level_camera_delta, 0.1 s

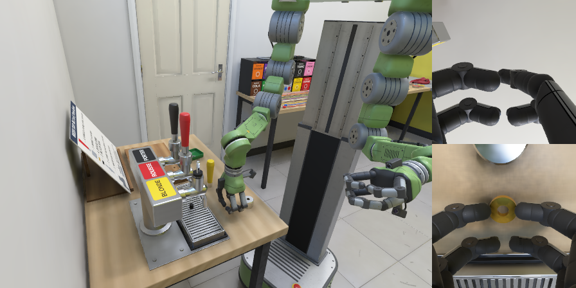R 76 586 672, 0 100 0, 47 0 -88, 21, tips 19 -19 131, 18 18 131, -18 12 129, -18 -12 129. L 298 312 393, -91 16 -39, 32 -35 -88, 0, tips 0 0 147, 18 -11 108, -18 -11 108, -18 11 108. Base. Camera 605, 2 45 89, 100 -4 0

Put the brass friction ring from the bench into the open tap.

R500499500500500500485t500503499i500494498m500500500r500500500 L500500500500500500500t500500500i500499501m500499500r500500501 B500500500
